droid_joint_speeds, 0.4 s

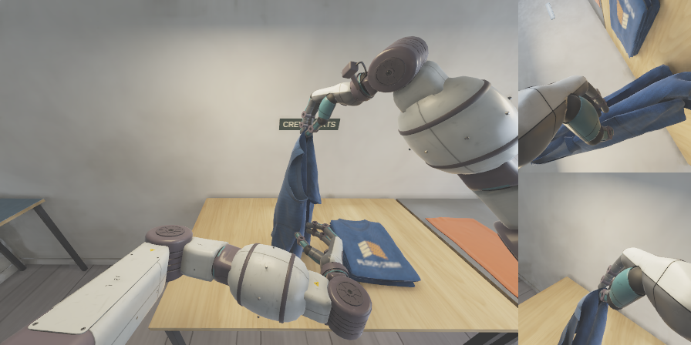R joints 82 47 -38 112 69 -82 42, 678 -155 626, 18 32 -93, 93 25 27, 0, tips 21 52 151, 31 68 155, 6 67 152. L joints 73 8 -99 117 -21 -106 6, 561 -161 300, 83 53 -15, -54 84 0, 33, tips 21 -31 153, 30 -84 155, 6 -84 154. Torso joints 560. Base. Head 0 28. Camera 130 0 769, 88 0 -47, 0 -100 0

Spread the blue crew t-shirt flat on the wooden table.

[0.00, 0.00, 0.00, 0.00, 0.00, 0.00, 0.00, 1.00, 0.000, 0.000, 0.000, 0.000, 0.000, 0.000, 0.000, 0.000, 0.000, 0.01, 0.10, 0.02, -0.02, 0.01, 0.11, 0.02, 0.77, 0.001, -0.009, -0.001, 0.000, 0.008, -0.001, 0.000, 0.003, 0.000, 0.000, 0.000, 0.000, 0.000, 0.00, 0.00]
